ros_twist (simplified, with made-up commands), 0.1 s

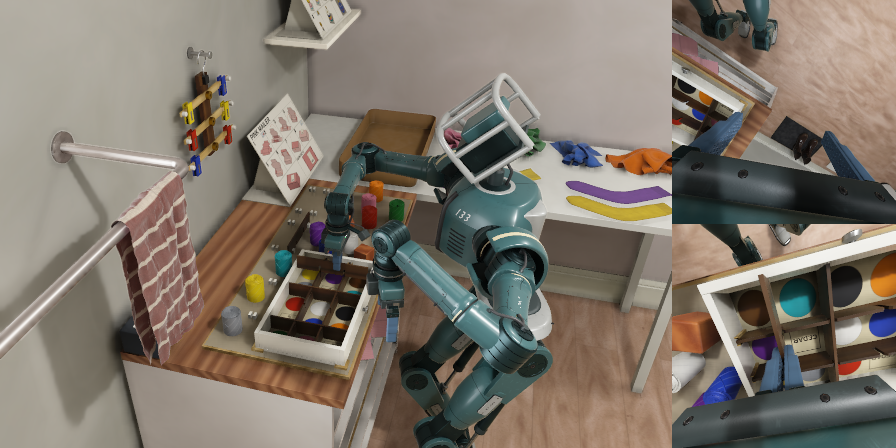R 415 -131 98, 0 0 -100, 36 93 0, 4. L 351 328 290, -1 -1 -100, 0 100 -1, 110. Base. Camera 561 1368 1210, -8 -84 -54, -100 9 0

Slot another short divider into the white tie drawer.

right_twist: {linear: {x: 0.001, y: 0.000, z: -0.073}, angular: {x: 0.02, y: 0.02, z: 0.00}}
right_gripper: {position: 0.000}
left_twist: {linear: {x: 0.000, y: 0.000, z: 0.000}, angular: {x: 0.00, y: 0.00, z: 0.00}}
left_gripper: {position: 0.110}
cmd_vel: {linear: {x: 0.000, y: 0.000}, angular: {z: 0.00}}
